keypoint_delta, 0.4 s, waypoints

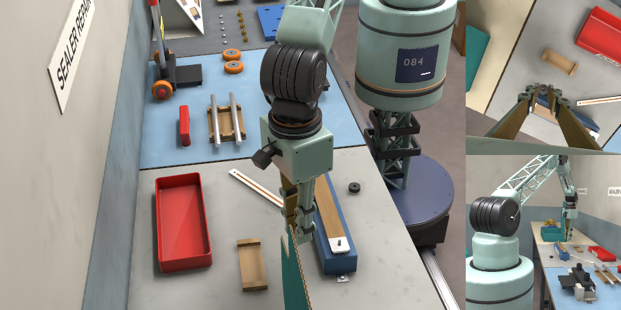R 68 770 792, 1 100 0, -42 0 91, 25. Camera 1684, -5 59 80, 100 8 0

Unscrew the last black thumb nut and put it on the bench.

R488569501479500505515500492
